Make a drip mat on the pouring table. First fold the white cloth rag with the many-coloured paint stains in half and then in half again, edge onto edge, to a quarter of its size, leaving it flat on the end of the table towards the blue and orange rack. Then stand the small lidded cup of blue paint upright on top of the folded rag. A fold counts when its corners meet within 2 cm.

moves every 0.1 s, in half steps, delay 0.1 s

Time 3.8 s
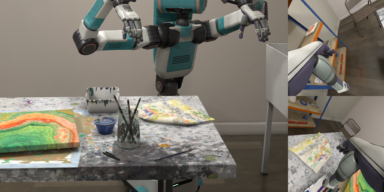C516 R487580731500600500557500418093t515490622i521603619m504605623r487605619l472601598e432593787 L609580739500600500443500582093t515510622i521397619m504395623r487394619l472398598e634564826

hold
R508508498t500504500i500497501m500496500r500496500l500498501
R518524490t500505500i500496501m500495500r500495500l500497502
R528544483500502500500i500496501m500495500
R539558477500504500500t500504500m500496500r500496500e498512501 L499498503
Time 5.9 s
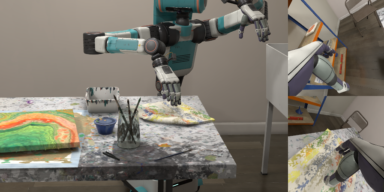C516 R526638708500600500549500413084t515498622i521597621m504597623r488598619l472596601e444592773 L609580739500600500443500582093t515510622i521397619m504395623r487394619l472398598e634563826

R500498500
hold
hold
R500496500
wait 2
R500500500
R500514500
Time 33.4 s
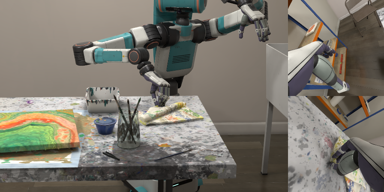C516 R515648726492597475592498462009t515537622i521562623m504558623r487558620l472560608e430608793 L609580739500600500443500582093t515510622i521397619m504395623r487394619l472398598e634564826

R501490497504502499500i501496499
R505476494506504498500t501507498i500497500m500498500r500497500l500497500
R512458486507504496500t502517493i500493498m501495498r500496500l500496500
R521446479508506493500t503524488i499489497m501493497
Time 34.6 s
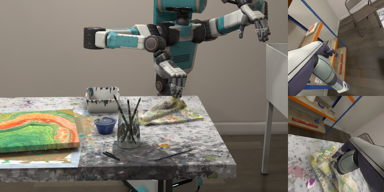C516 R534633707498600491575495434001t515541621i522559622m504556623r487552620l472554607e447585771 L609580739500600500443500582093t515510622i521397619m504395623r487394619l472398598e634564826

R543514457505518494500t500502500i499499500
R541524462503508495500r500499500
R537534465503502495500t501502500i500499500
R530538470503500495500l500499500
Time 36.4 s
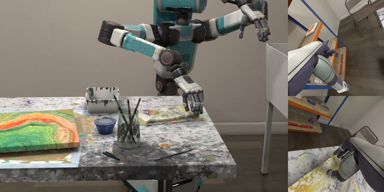C516 R547644694503600496569495428053t515512622i521582624m504579623r488580620l472583606e463580760 L609580739500600500443500582093t515510622i521397619m504395623r487394619l472398598e634564826

Rm500504500
Rl500501500
hold
R500500500
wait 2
R500498500
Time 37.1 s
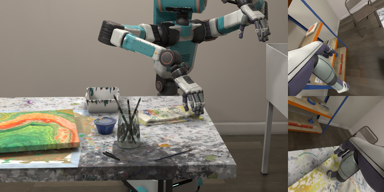C516 R547644694503600496569495428056t515512622i521583623m504583623r487583620l473584606e463580760 L609580739500600500443500582093t515510622i521397619m504395623r487394619l472398598e634564826

R505498494
R514500485499500498500
R523500478
R526500471497500499500
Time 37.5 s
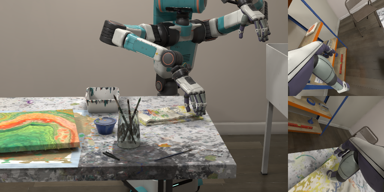C516 R550644691504600496569494428056t515512622i521583623m504583623r487583620l473584606e467579758 L609580739500600500443500582093t515510622i521397619m504395623r487394619l472398598e634564826

R530500468497500497500
R529502466497500497500e545490484
R526504469e539494486
R520506477497500499500
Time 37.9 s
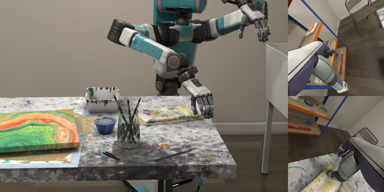C516 R556645684506600495569492428056t515512622i521583623m504583623r487583620l473584606e476578755 L609580739500600500443500582093t515510622i521397619m504395623r487394619l472398598e634564826

R511498488
R503476495
R490454503
R470442512
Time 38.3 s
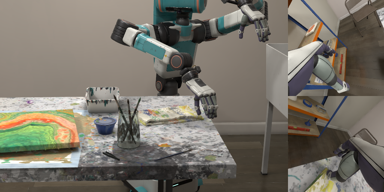C516 R557641682506600494569491428056t515512622i521583623m504583623r487583620l473584606e477577755 L609580739500600500443500582093t515510622i521397619m504395623r487394619l472398598e634564826

R445448517501500502500
R424468526503500503500
R413482529503500503500
R409486531503500503500
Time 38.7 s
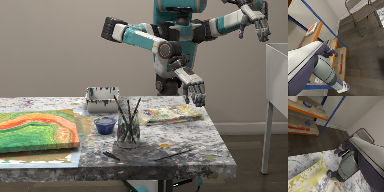C516 R542633687505600495569493428056t515512622i521583623m504583623r487583620l473584606e462577762 L609580739500600500443500582093t515510622i521397619m504395623r487394619l472398598e634564826

R413488529503500503500
R422490526503500503500
R438492522
R454492514503500501500
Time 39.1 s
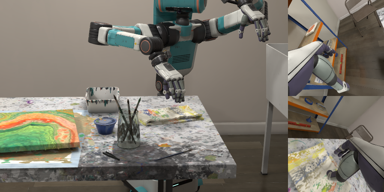C516 R525631693503600496569495428056t515512622i521583623m504583623r487583620l473584606e448583770 L609580739500600500443500582093t515510622i521397619m504395623r487394619l472398598e634564826

R471494509
hold
hold
R501500502
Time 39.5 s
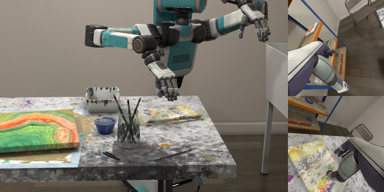C516 R521630694503600497569496428056t515512622i521583623m504583623r487583620l473584606e446584772 L609580739500600500443500582093t515510622i521397619m504395623r487394619l472398598e634564826

hold
hold
R500502500501494502500
R500508500501486502500
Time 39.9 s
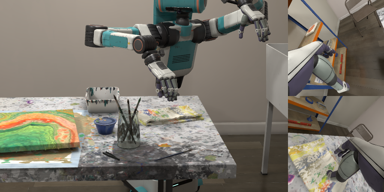C516 R521630694502600497570497429056t515512622i521583623m504583623r487583620l473584606e446584772 L609580739500600500443500582093t515510622i521397619m504395623r487394619l472398598e634564826

R500514500501480502500
R500518500503474501500
R501520502503470501500
R501520502500468500500
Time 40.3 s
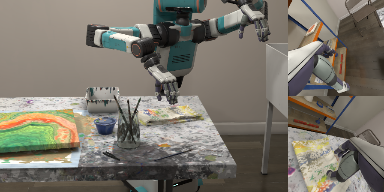C516 R521634694501600499582499443056t515512622i521583623m504583623r487583620l473584606e448584770 L609580739500600500443500582093t515510622i521397619m504395623r487394619l472398598e634564826

R501522502501468502500
R500524500501470502500
R500532500501478502500
R501540502501486502500
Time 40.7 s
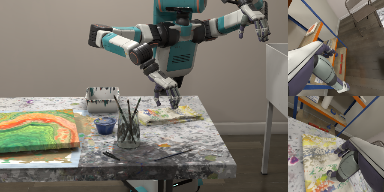C516 R521641694500600500593500462056t515512622i521583623m504583623r487583620l473584606e452584767 L609580739500600500443500582093t515510622i521397619m504395623r487394619l472398598e634564826

R501538502
R499530503
R491516511500502500500
R482504522500504500500t500501500i500505500m500499500r500499500l500499500
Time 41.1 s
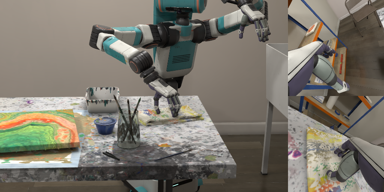C516 R521647695500600500593500464056t515513622i521584623m504583623r487583620l473584606e452585767 L609580739500600500443500582093t515510622i521397619m504395623r487394619l472398598e634564826

R474500531500506500500t501506500i500502500m500498500r500497500l500497501
R471500534500506500500t501510499i500498500m500496499
R475502533500506500500t501510499
R479498527t500506499
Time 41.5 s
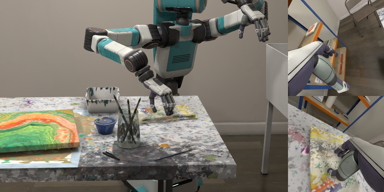C516 R515647702500600499592500460046t515521621i521584623m504581622r487581620l472582606e443590774 L609580739500600500443500582093t515510622i521397619m504395623r487394619l472398598e634564826

R488482514502500499500t500501500r500499500
R494466502502494499500t500497500r500498500l500499500
R488452495500488500500t500496501i500501500m500500501
R478448490500482500500t500489501i500500499m500504501r500504500l500504499
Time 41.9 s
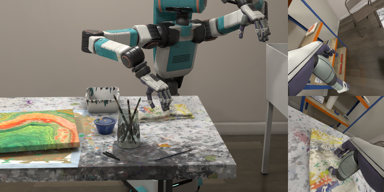C516 R512641703500600500593500464045t515521621i521583623m504580622r487579620l472581607e442590775 L609580739500600500443500582093t515510622i521397619m504395623r487394619l472398598e634564826

R473462488501476497500l500504499
R471484486503470497500
R464500484503466497500m500501500
R456504480501466496500e524494476
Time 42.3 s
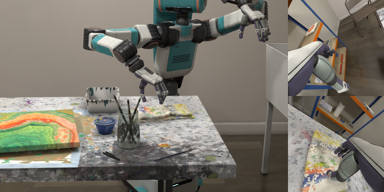C516 R505636700502600502599498485056t515512622i521583622m504583623r487583620l472584606e445587772 L609580739500600500443500582093t515510622i521397619m504395623r487394619l472398598e634564826

R454506479501468496500i500500501e528494475
R454506479501468497500e537490470
R459504482501470497500e542490466
R464506484501474497500e544496467
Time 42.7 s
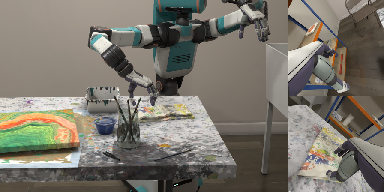C516 R496637696505600504599494509057t515512622i521583623m504583623r487584620l472584606e453586766 L609580739500600500443500582093t515510622i521397619m504395623r487394619l472398598e634564826

R471504488501480497500e540502473
R481502491499486498500
R491500497500492500500
hold
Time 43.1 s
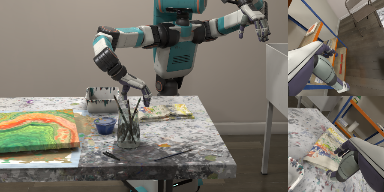C516 R491638694507600505597493521057t515512622i521583623m504583623r487584620l472584606e459586762 L609580739500600500443500582093t515510622i521397619m504395623r487394619l472398598e634564826

hold
hold
R506512498500498500500
R512524498500496500500
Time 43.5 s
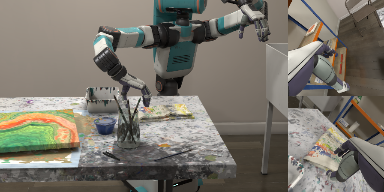C516 R492639694506600505597493522057t515512622i521583623m504583623r487584620l472584606e460586761 L609580739500600500443500582093t515510622i521397619m504395623r487394619l472398598e634564826

R514534498500494500500
R510536499
R506530500500498500500
R503520501
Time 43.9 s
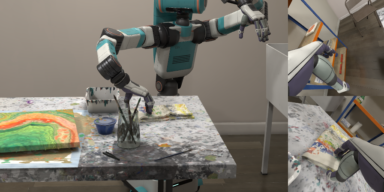C516 R494647693506600506597493525057t515512622i521583623m504583623r487584620l472584606e463589759 L609580739500600500443500582093t515510622i521397619m504395623r487394619l472398598e634564826

R501510502
hold
hold
R503504501t500502500i500503499m500498500r500499500l500502499
Rt500505500i500499500m500495500r500495500l500499500
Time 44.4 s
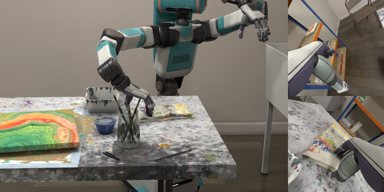C516 R494648693506600505597493525056t515512622i521583623m504583623r487583620l472585605e463589759 L609580739500600500443500582093t515510622i521397619m504395623r487394619l472398598e634564826

R505504503i500498500m500495500l500501500
R505504503i500495500m500495500r500495500l500502500
R503504503i500498500m500495500r500495500l500501500
R503504501i500498500m500495500r500495500l500497501
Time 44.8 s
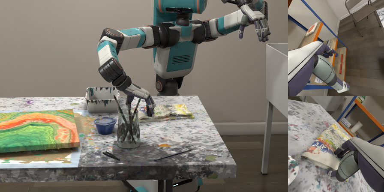C516 R495648694506600505597493525049t515515622i521579623m504577623r487577620l472587605e463589759 L609580739500600500443500582093t515510622i521397619m504395623r487394619l472398598e634564826

R503504501t500503500i500497500m500495500r500494500l500496501
R505504503m500495500r500494500l500496501
Rt499503500i500496500m500495500r500494500l500496501
R503504501t499503500i500494500m500495500r500494500
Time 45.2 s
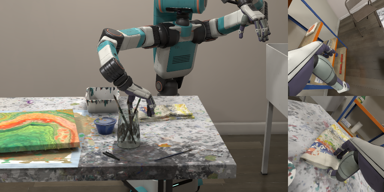C516 R496648694506600505597492525042t516517622i521576623m504572623r487570620l472581606e462589759 L609580739500600500443500582093t515510622i521397619m504395623r487394619l472398598e634564826

R503504503t499504500i500493500m500495500r500494500l500497501
R503504503t500505500i500493500m500495500r500494500l500496501
R503504501t500505500i500493500m500495500r500494500l500495501
R503504501t500505500i500493499m500495500r500494500l500495501
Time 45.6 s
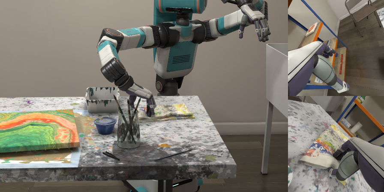C516 R498648694507600505597492525031t515522622i521568623m504567623r487564620l472577607e462589759 L609580739500600500443500582093t515510622i521397619m504395623r487394619l472398598e634564826

R503504501t500505500i500492499m500495500r500494500l500494500
R501504502t500505500m500496500
R501504502t500505500m500496501l500496500
R501504502t500505500i500497500m500496501l500494500
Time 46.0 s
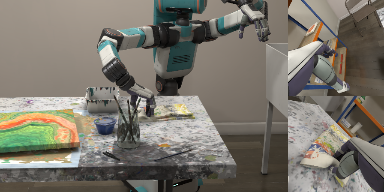C516 R499648694507600505597492525019t515527622i521561622m504561623r487558620l472570608e462589760 L609580739500600500443500582093t515510622i521397619m504395623r487394619l472398598e634564826

R503504501t500506500i500496499m500496500l500494500
Rt500506500l501494500
R501504502t500506500l501495500
Rt500507499i500501500l500496500
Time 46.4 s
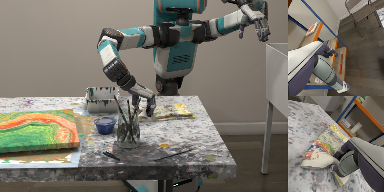C516 R500648694507600505597492525012t515532623i521559622m504557623r487557620l473563608e462588760 L609580739500600500443500582093t515510622i521397619m504395623r487394619l472398598e634564826

Rl500496500
Rl500498500
hold
Ri500502500
Rt502513496i500499500m500498499r500499500l500498500
R501492502t503523490i500493498m500495498
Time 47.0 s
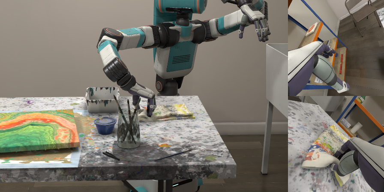C516 R500648695506600505597492525010t515535622i521561622m504557623r487557620l472559608e462588760 L609580739500600500443500582093t515510622i521397619m504395623r487394619l472398598e634564826

R506480505499498503500t504527487i499489497m500493497
R514464506497496503500t503523489i499490497r500499500
R521450508496496501500t503520490i499491497
R528446510498496501500t503519491i500491498
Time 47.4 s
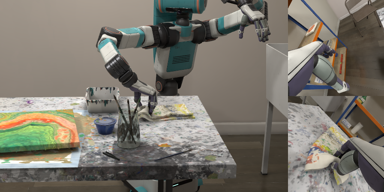C516 R502642695505600504596494527004t515540621i520560622m503558623r487556620l472558608e461585761 L609580739500600500443500582093t515510622i521397619m504395623r487394619l472398598e634564826

R533448511498494501500t503518492i500492498m501493498r500499500l500499500
R538450509498494501500t502517492i500492498m501494498
R539456511497494499500t502516493i500493498r500499500l500499500
R532468509499494498500t502514494i500494499
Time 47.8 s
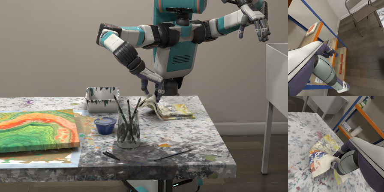C516 R509631697505600502595495531004t515540621i521560622m504558623r487555620l472557607e461581761 L609580739500600500443500582093t515510622i521397619m504395623r487394619l472398598e634564826

R525478507500496500500t501513495i500495499
R514488504t501512495m500495498
Rt501512496r500499500l500499500
Rt501509497i500496499m500495499
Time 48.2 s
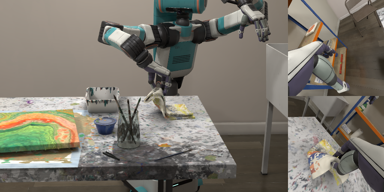C516 R514627698505600502594495533005t516539622i521561622m504558623r487555620l472556607e463580761 L609580739500600500443500582093t515510622i521397619m504395623r487394619l472398598e634564826

Rt500508498i500497500
Rt500507498i500498500r500499500l500499500
Rt500506498
Rt500505499i500499500m501496499r500499500l500499500
R512502505500504500500t500504499
R530510509500510500500t500504499
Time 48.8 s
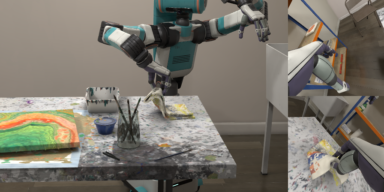C516 R514627698505600502594495533006t516538623i521561623m504557624r487553620l472555607e462580761 L609580739500600500443500582093t515510622i521397619m504395623r487394619l472398598e634564826

R545518511500516500500r500499500
R552528513499518498500
R552536513497512499500t499503499
R548542512
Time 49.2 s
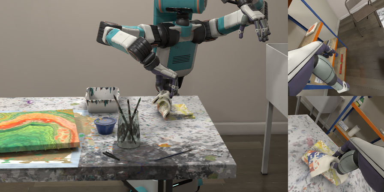C516 R524632701505600502597495522007t516538623i521561623m504557624r487552620l472554607e461581761 L609580739500600500443500582093t515510622i521397619m504395623r487394619l472398598e634564826

R538538509500502500500
R527532506
R514518504
R505506503
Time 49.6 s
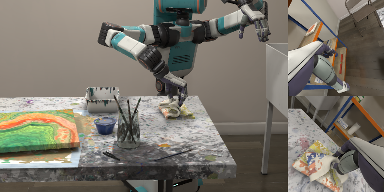C516 R532640703505600501598495521007t515538623i521561623m504557624r487552620l472554607e463582760 L609580739500600500443500582093t515510622i521397619m504395623r487394619l472398598e634564826

Ri500499500
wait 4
Rt500502499i499500500m500498499r500501500
Rt499493500i500507501m500507500r499511501l499508501
Rt499479501i500516501m500516500r500521501l498519501
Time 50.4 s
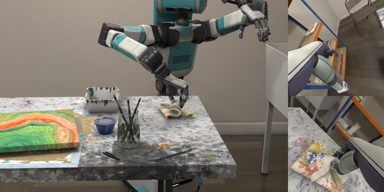C516 R532641703505600501598495521010t515536623i521563623m504559624r487555620l472556607e463582760 L609580739500600500443500582093t515510622i521397619m504395623r487394619l472398598e634564826

Rt500474499i500517500m500526499r500529500l500529498
Ri500515500m500520499r501520499
Ri500510499m500512498r501510499
Rm500504499r500505499l501505498
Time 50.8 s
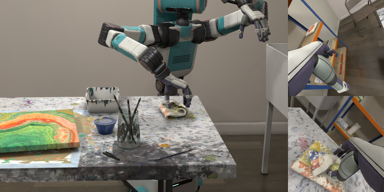C516 R532641703505600501598495521057t515512622i521583623m504583623r488582620l472584606e463582760 L609580739500600500443500582093t515510622i521397619m504395623r487394619l472398598e634564826

hold
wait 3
R501500502
hold
hold
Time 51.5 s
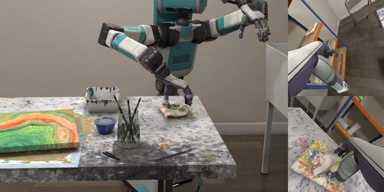C516 R532641703505600501598495521060t515510622i521585623m504585623r487585620l472586605e463582760 L609580739500600500443500582093t515510622i521397619m504395623r487394619l472398598e634564826

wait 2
R504498501
R516498503501500497500
R528500508501500496500
R535500510500500494500
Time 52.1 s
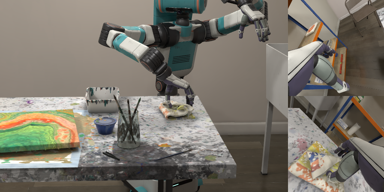C516 R535641703507600502598493521060t515510622i521585623m504585623r487585620l472586605e464582759 L609580739500600500443500582093t515510622i521397619m504395623r487394619l472398598e634564826

R539500511502500493500
R542500512502500493500
R541500510500500494500
R537500509500500494500
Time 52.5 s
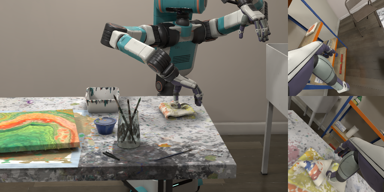C516 R545641706512599503597488521060t515510622i521585623m504585623r487585620l472586605e467582758 L609580739500600500443500582093t515510622i521397619m504395623r487394619l472398598e634564826

R528500508501500496500
R514500504
hold
hold
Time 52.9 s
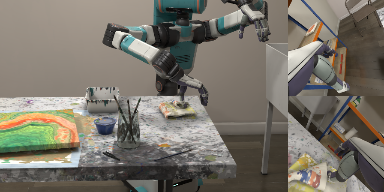C516 R548641707513599503597486521060t515510622i521585623m504585623r487585620l472586605e468582757 L609580739500600500443500582093t515510622i521397619m504395623r487394619l472398598e634564826

R499498517
R497498537
R494498548
R493498552
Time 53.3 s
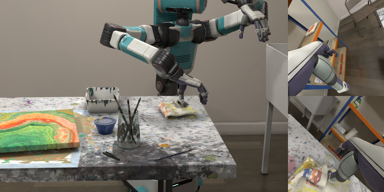C516 R548641713514599503597486520060t515510622i521585623m504585623r487585620l472586605e463582760 L609580739500600500443500582093t515510622i521397619m504395623r487394619l472398598e634564826

R492500555
R492498555
R490498549
R491496538
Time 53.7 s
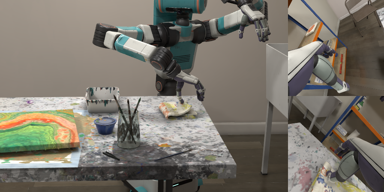C516 R546641725513599503597486521060t515510622i521585623m504585623r487585620l472586605e455583765 L609580739500600500443500582093t515510622i521397619m504395623r487394619l472398598e634564826

R494482521
R497464505
R497452484500502500500
R493450471500506500500
